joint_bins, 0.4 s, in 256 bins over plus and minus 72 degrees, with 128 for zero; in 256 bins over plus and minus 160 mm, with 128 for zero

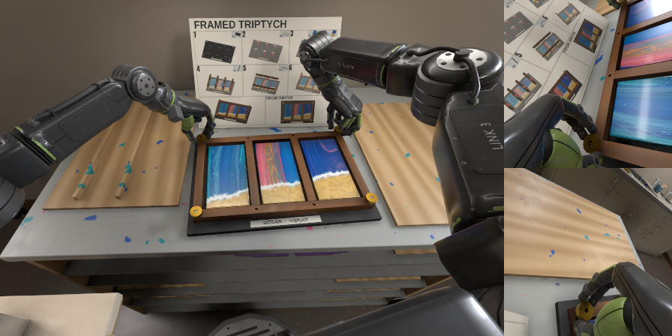R joints 96 34 -112 54 -91 111 -27, 531 -399 55, 0 0 -100, -73 -68 0, 23, tips 14 28 124, 24 66 126, 6 67 126, -10 40 60, -22 40 54. L joints 81 16 -80 65 89 -57 -17, 598 -15 55, 1 0 -100, -47 88 0, 23, tips 15 -28 124, 24 -66 125, 6 -66 125, -10 -39 59, -22 -40 54. Torso joints 380. Base. Head -16 50. Camera 99 -22 494, 62 -17 -77, -27 -96 0

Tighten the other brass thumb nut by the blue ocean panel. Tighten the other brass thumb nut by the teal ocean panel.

139 144 120 170 105 107 95 75 128 128 128 128 129 128 128 128 128 128 128 130 128 128 130 122 126 133 148 69 110 222 69 128 129 128 128 128 128 128 128 128 128 128 130 128 128 130 128 128 128 128 128 128
